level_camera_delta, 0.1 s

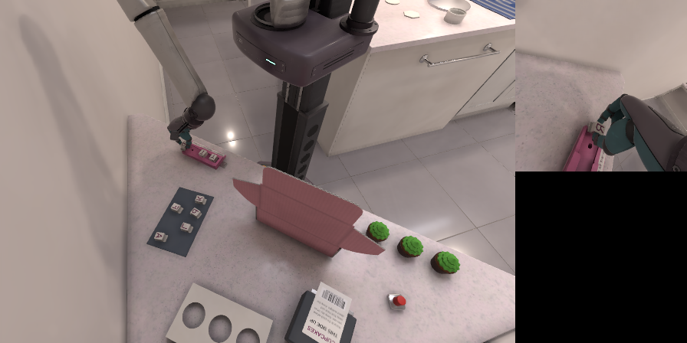R -261 661 573, 0 100 0, -88 0 48, 7, tips 14 32 124, 16 62 125, 6 45 62, -10 43 56, -22 42 51. Base. Camera 693, 1 82 57, 100 -1 0

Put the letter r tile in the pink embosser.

R509501496500500500493t501508498i501491497m500500500r500500500l500500500
